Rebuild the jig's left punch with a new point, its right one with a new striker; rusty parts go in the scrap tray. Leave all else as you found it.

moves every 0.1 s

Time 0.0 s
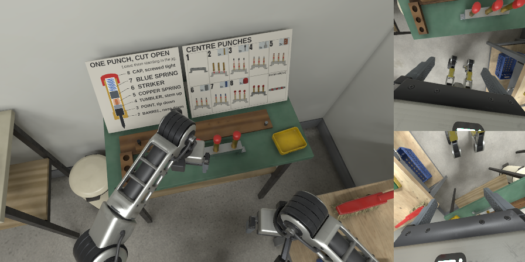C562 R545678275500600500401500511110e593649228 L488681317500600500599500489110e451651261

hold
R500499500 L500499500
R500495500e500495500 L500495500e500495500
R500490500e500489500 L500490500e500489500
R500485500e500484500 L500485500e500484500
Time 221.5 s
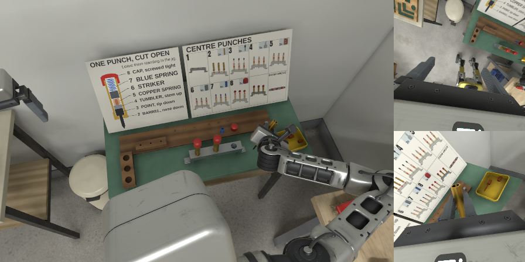C562 R560716367521558579587525458019e614668298 L407624317501600500595500532110e411600252

R481497500512487494500
R481497499512487494500
R480497498512487494500
R480497498511487494500
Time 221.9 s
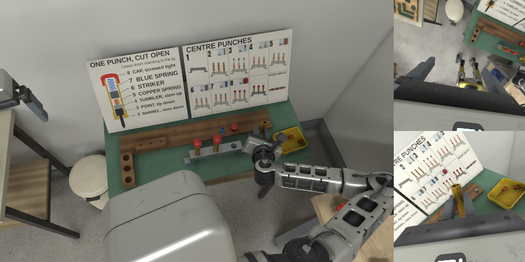C562 R551715367509541591595523480019e613671298 L407624317501600500595500532110e411600252

R480496499512487494500
R480497498512487494500
R481497498512487494500
R480497498512487493500e496504503
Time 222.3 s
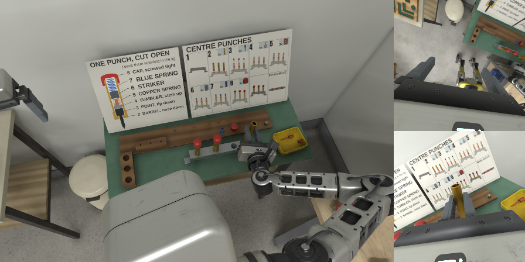C562 R543714366494524597599516502019e612674298 L407624317501600500595500532110e411600252

R480497497512487493500
R480497497512487494500
R480498497511488494500
R481500497511489495500
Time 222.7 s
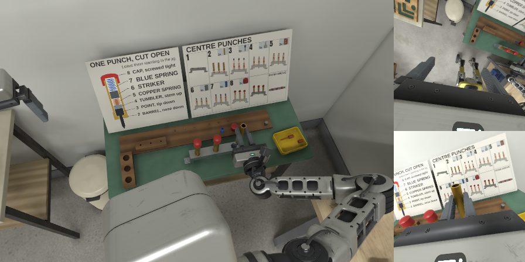C562 R535713365479510597598506520019e611676299 L407624317501600500595500532110e411600252

R487509497508492496500
R494518498504495498500
R498518500
R500515500
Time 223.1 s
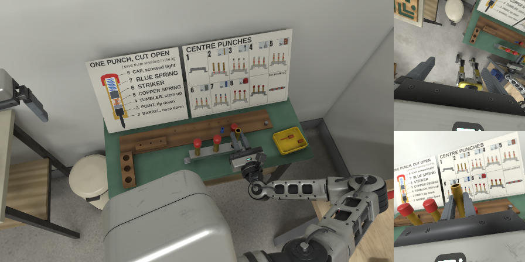C562 R532719364471504596596500529019e608680300 L407624317501600500595500532110e411600252

R500508499500500500500
hold
R500499500
hold
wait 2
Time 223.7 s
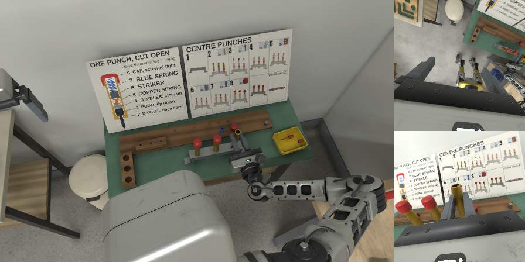C562 R532721364471504596596500529019e608681300 L407624317501600500595500532110e411600252

R499503504493500497500
R498506507488500494500
R498506505491500496500
R499505502
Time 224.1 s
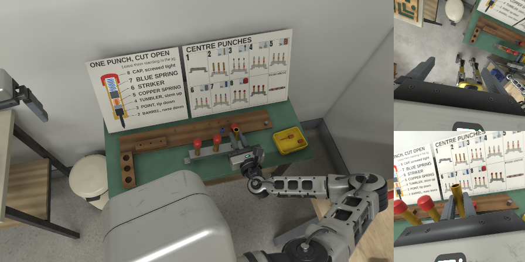C562 R531723366472516595596498529019e608679300 L407624317501600500595500532110e411600252

R499503500501500500500
R500501499504500501500
R502500497508500503500
R503499495511500504500
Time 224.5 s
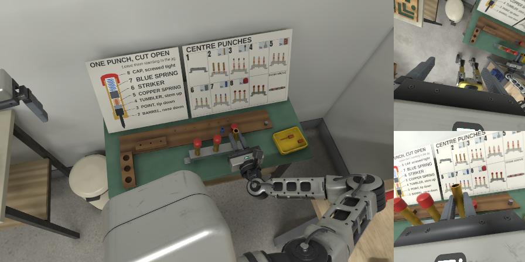C562 R531724365472513595596499529019e608681300 L407624317501600500595500532110e411600252

R502500496508500503500
R501502499
hold
hold
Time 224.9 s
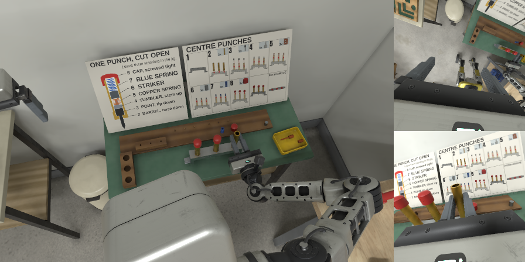C562 R531724364471504596596500529019e607683300 L407624317501600500595500532110e411600252

R500500500
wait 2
R500502500
R500505500
R500506500
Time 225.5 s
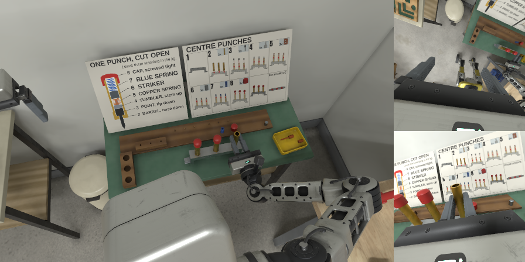C562 R532726364471504596596500529019e606684300 L407624317501600500595500532110e411600252

R500506500
hold
R500501500500500500515
hold
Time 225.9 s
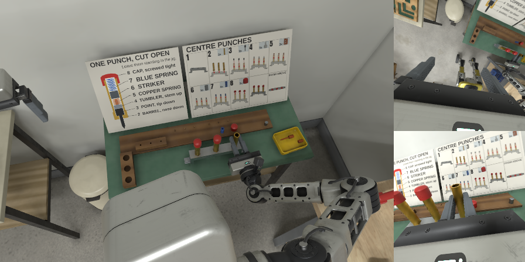C562 R532727364471503596596500529031e606684300 L407624317501600500595500532110e411600252

hold
hold
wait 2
R502499494
R504498487
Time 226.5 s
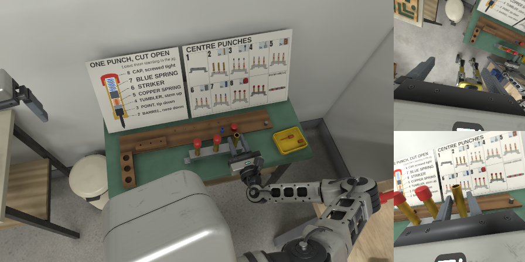C562 R532727363471503596596500529034e606684300 L407624317501600500595500532110e411600252

R509498481498501500500e508492495
R515499479496503500492
R522504482491505499500
R527511488487507499500
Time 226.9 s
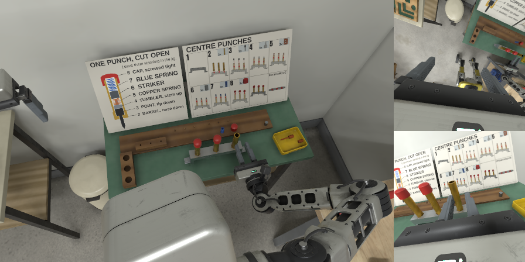C562 R538727355475511596597501525026e611680296 L407624317501600500595500532110e411600252

R528512496485508499500
R528513503485508499500
R527512510485508499500
R526512516484508499500
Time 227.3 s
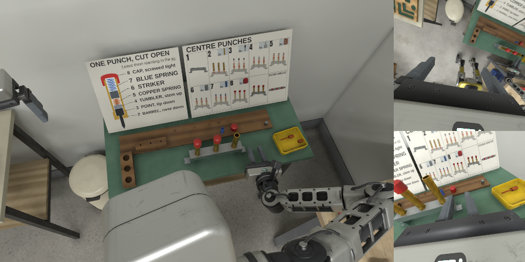C562 R550733356487532594599503513026e616674293 L407624317501600500595500532110e411600252

R524513521484508499500
R523513524485508499500
R521512529485508499500
R519511535485508499500
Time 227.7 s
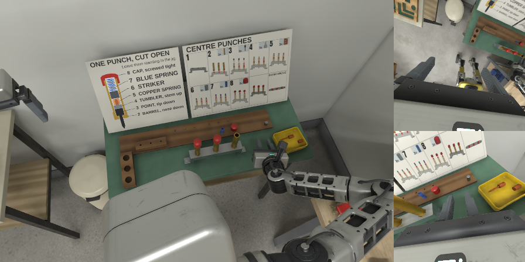C562 R559737365497551586600503502026e616670294 L407624317501600500595500532110e411600252

R517510540486508499500
R515510541486507499500
R511507534489506499500
R507505524493504500500
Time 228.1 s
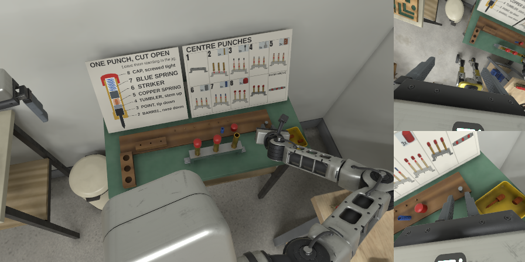C562 R566742382507567574600501490026e610671301 L407624317501600500595500532110e411600252

R504503512496502500500
hold
hold
hold
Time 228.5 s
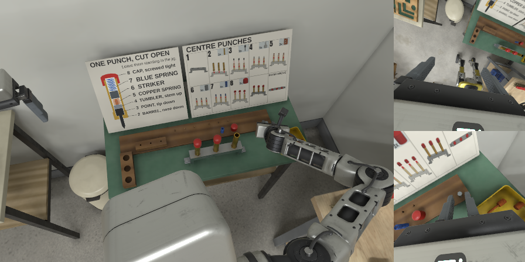C562 R567743387509571570599500488026e609672303 L407624317501600500595500532110e411600252

hold
hold
R501506504
R502511508
R502513510e492503508
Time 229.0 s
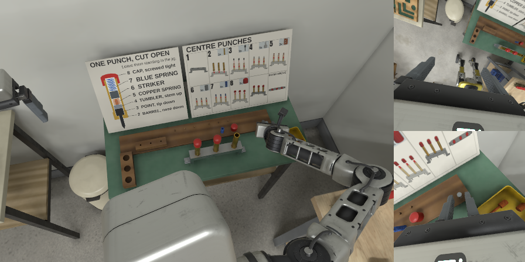C562 R567744388509571570599500488026e607673304 L407624317501600500595500532110e411600252

R502511510
R500508509
R501506505
R500503503
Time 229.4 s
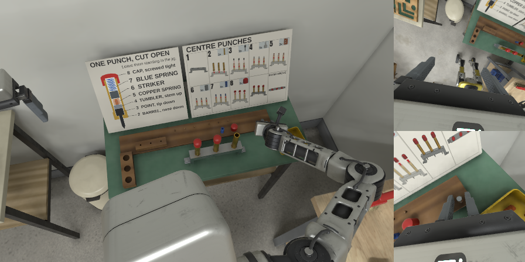C562 R568749392509571570599500488026e605674306 L407624317501600500595500532110e411600252

hold
R500500500
R500500499500500500482
hold
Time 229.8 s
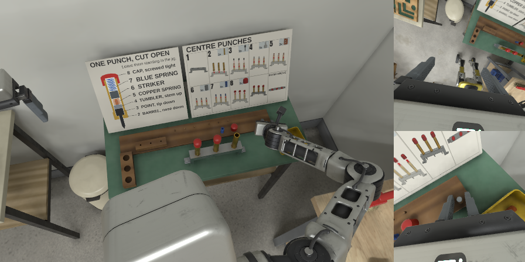C562 R568749392509571570599500488021e604674306 L407624317501600500595500532110e411600252

R501500500
hold
hold
R500500500500500500496
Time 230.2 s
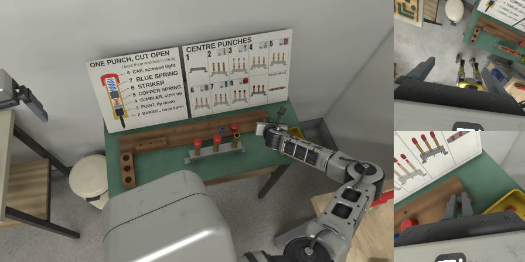C562 R568749392509571570599500488012e605674306 L407624317501600500595500532110e411600252

hold
hold
R500494500
R499488500
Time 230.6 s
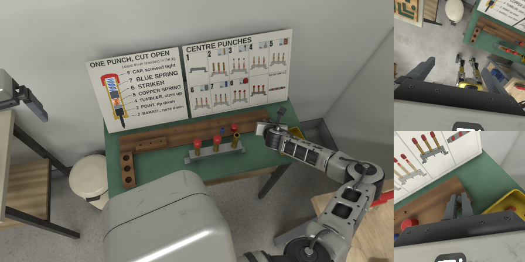C562 R568748392509571570599500488012e605674306 L407624317501600500595500532110e411600252

R497477498499500500500
R494468496498498500500
R490459493497497500500
R486455490497496500500
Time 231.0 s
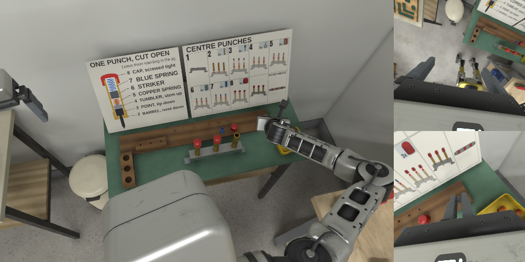C562 R566735390507572569600500490012e608668304 L407624317501600500595500532110e411600252

R485452489496495499500
R485452489495494499500
R482456487495494500500
R479462484494493500500
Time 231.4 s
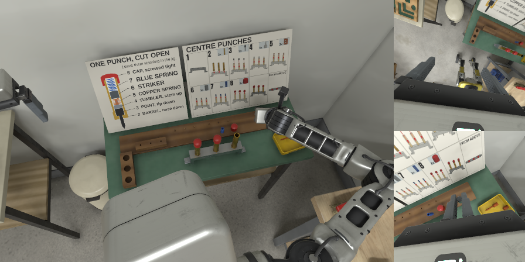C562 R559715385502576565600498498012e611662302 L407624317501600500595500532110e411600252

R473475479492491499500
R467487475491489499500
R461497471490487499500
R459503469489486499500
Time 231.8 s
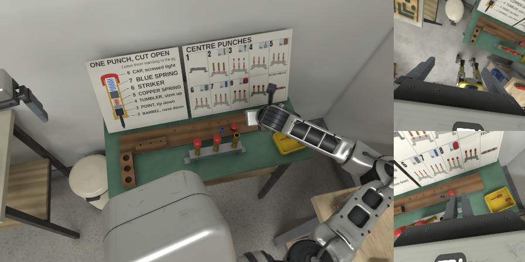C562 R548708376495583556599498512012e609660305 L407624317501600500595500532110e411600252

R462508470489487500500e488499513
R468511474490489500500
R481513485494493500500
R492513494
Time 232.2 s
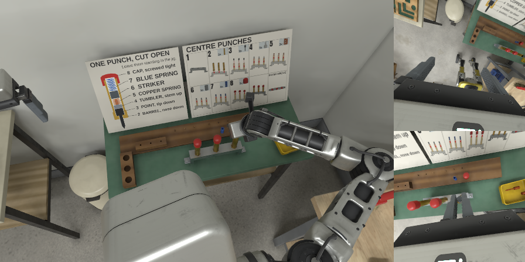C562 R532712363487590541595500530012e604661310 L407624317501600500595500532110e411600252

R498508499
R500503500
hold
hold
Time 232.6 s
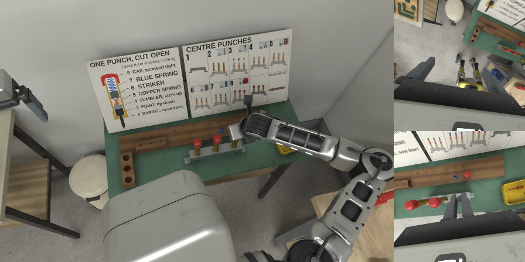C562 R532714363487590541595500531012e604662310 L407624317501600500595500532110e411600252

R500503500
R500506501
R500504502502500500500
R499501503505500501500
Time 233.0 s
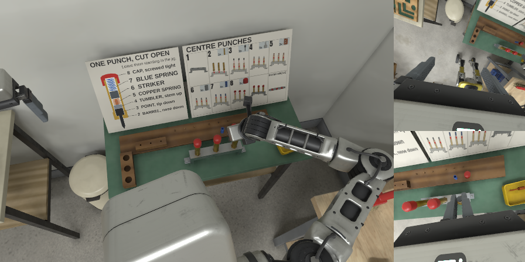C562 R532716364487590543595499531012e604662310 L407624317501600500595500532110e411600252

R499500501508500502500
R500500500509500503500
R501499499509500503500
R500499499509500503500
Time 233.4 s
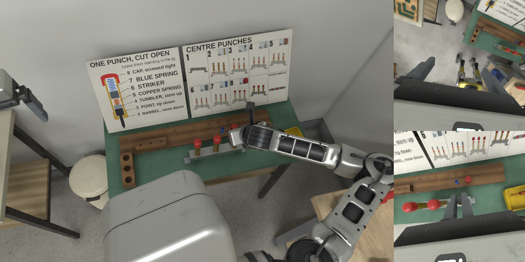C562 R532716364483583554595500531012e607663307 L407624317501600500595499532110e411600252

R500500499510500503500
R500500499510500503500
R501500499509500503500
R500500499509500503500
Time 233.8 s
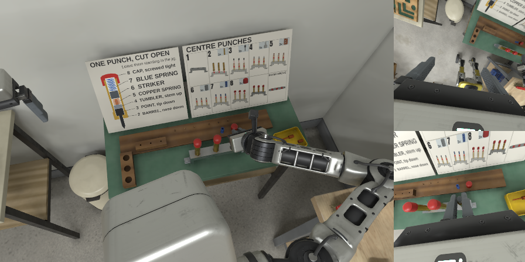C562 R532716363479573565595500530012e610664304 L407624317501600500595499532110e411600252

R500501499
R501501499502500501500
hold
hold
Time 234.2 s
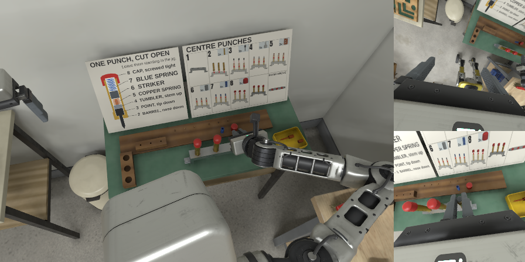C562 R532716363478571567595500530012e611665302 L407624317501600500595500532110e411600252

hold
R500502500
R500503500500500500511
hold
hold
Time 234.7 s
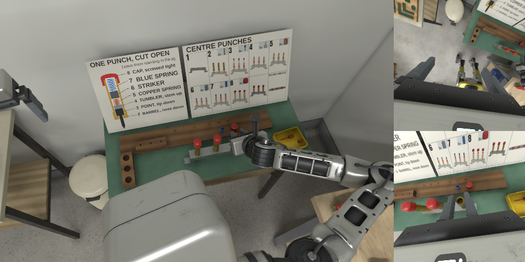C562 R532717363478571567595500530023e611665302 L407624317501600500595500532110e411600252

hold
hold
hold
R501492497
R502485493499500499503
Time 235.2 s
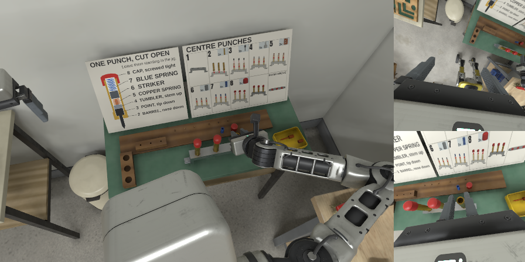C562 R532715362478571567595500531025e611664302 L407624317501600500595500532110e411600252

R502484492497500499500
R502488493493501498500
R501497499489502497500
R498505505485502496500
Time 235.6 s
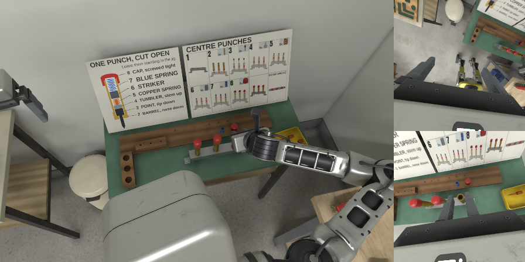C562 R533712360482579558596500529026e611662303 L407624317501600500595500532110e411600252

R494510514483502496500
R490510523482502496500
R486511532483502495500e463499533
R483513537483501495500
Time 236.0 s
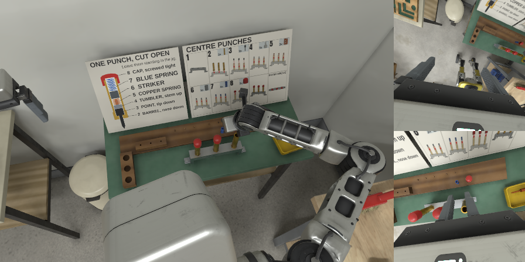C562 R528716371490593536597500526026e599662314 L407624317500600500595500532110e411600252

R485518534483502496500
R488525527483502496500
R493535517483502495500
R497542509484502495500
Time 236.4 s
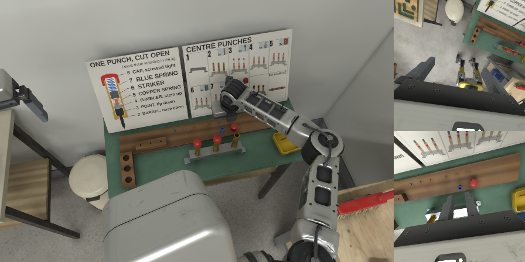C562 R523728381497599510597500524026e578666325 L407624317500600500595500532110e411600252

R500538504488502496500
R500527501492501498500
R500514500496501499500
hold
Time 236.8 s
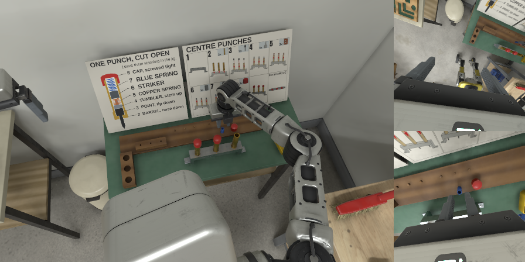C562 R523738382500600500598500522026e568671327 L407624317501600500595500532110e411600252

hold
hold
hold
R501507500
R501513499
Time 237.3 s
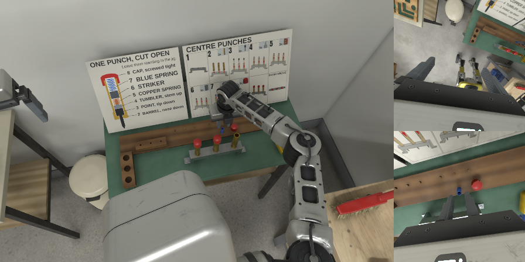C562 R523739382500600500598500522026e568671327 L407624317501600500595500532110e411600252

R500517498
R500516499
R500512500
R500507500
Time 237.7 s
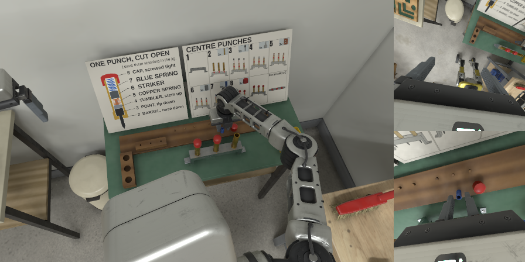C562 R523746381500600500598500522026e567674326 L407624317501600500595500532110e411600252

R500504500
hold
R500500500
R500500500500500500483
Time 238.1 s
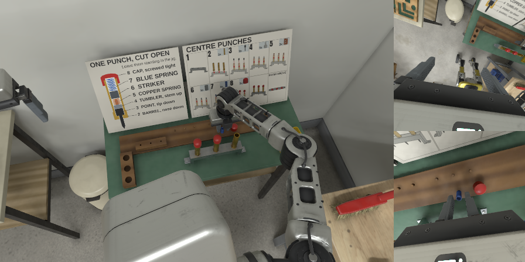C562 R523747381500600500598500522026e566675326 L407624317501600500595500532110e411600252

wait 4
R500500500500500500496
hold
hold
R500495500
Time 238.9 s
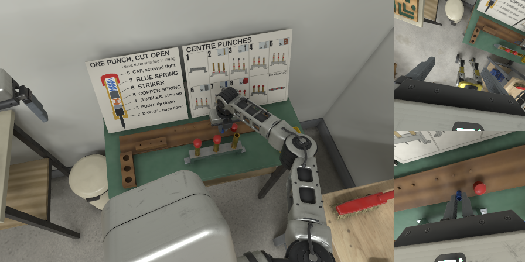C562 R523747381500600500598500522012e566675326 L407624317501600500595500532110e411600252

R500488500
R501477499501499500500
R501468496501498501500e515482501
R503459493502498501500
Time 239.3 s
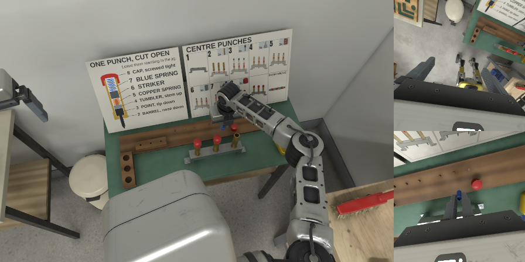C562 R523738381500600501597500523012e570670326 L407624317501600500595499532110e411600252

R504453491503497501500
R505451490504496502500
R505452489505496502500
R507460486506495502500
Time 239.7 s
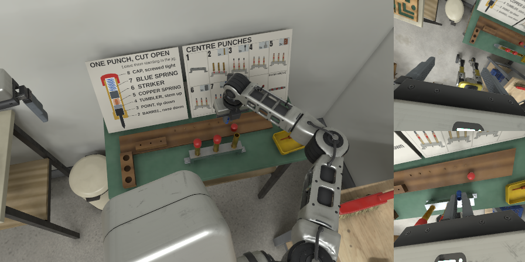C562 R525717376497600508596501528012e581662324 L407624317501600500595499532110e411600252

R509470482507494503500
R512484477510492504500
R513493473512490504500
R512498472511490504500
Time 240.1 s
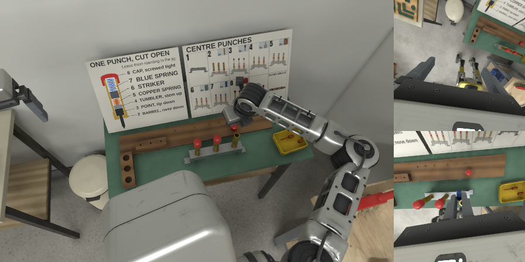C562 R529709368491598520593501538012e597660316 L407624317501600500595499532110e411600252

R510500475510492504500
R506506485506495503500
R503510494
R501509499
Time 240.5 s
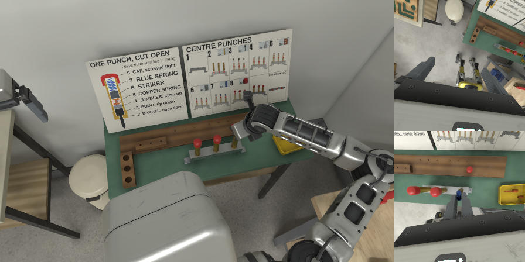C562 R533710360484594530588500547012e606661309 L407624317501600500595499532110e411600252

hold
hold
hold
R499503500e499498501
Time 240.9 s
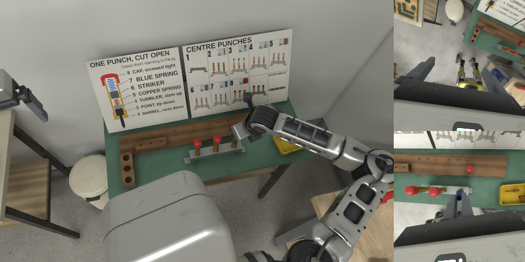C562 R533711360484594530588500547012e606661309 L407624317501600500595500532110e411600252

R499506500e499498501
R500505499498500498500
R501502498495500497500
R500500499493500496500
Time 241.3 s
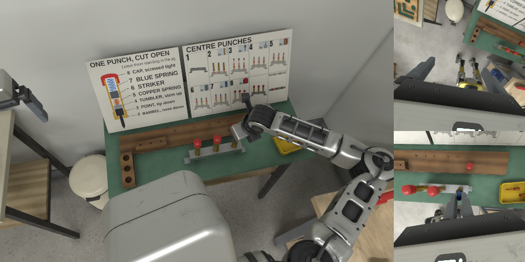C562 R533713359487596526588500547012e604660310 L407624317501600500595500532110e411600252

R499500501492500496500
R499500502491500496500
R499499502491500496500
R499500502491500495500
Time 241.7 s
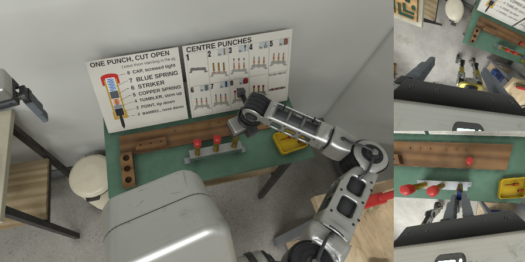C562 R533713360493599513588500547012e599660314 L407624317501600500595500532110e411600252

R499501502491500495500
R499501502491500495500
R499500502492500496500
R499500501
